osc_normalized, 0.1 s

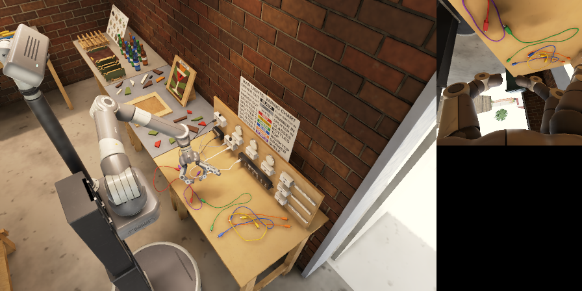R 420 81 1019, -7 -63 -78, 93 -33 17, 24, tips 0 -25 158, 30 125 157, 0 22 160, -30 125 157. Base. Camera 19 -713 2280, 38 56 -74, 83 -56 0

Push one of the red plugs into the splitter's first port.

[-0.035, 0.000, -0.138, 0.050, -0.025, -0.093, 0.68, 0.000, 0.000, 0.000, 0.000, 0.000, 0.000, 0.000, 0.000, 0.000, 0.000, 0.000, 0.000, 0.000, 0.000, 0.000]
